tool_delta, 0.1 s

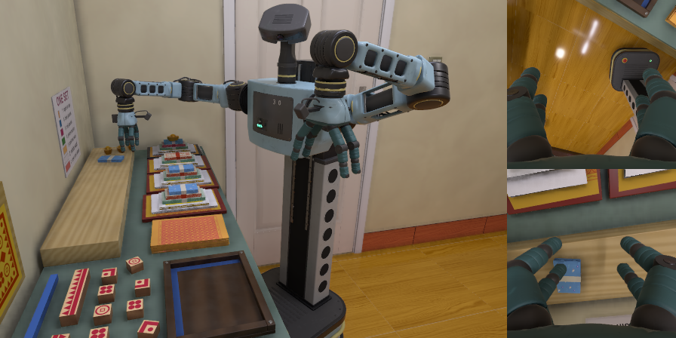R -475 397 1344, 1 100 -1, 13 -1 -99, 66, tips 19 -41 131, 19 41 131, -19 41 131, -19 -41 131. L 149 237 706, 0 100 0, -64 0 77, 112, tips 19 66 131, 19 -66 131, -19 -66 131, -19 66 131. Base. Camera 472, 0 34 94, 100 -1 0

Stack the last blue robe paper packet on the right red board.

R438465505501499505501t500499500i500500500m500500500r500499500 L500500500 B500500500
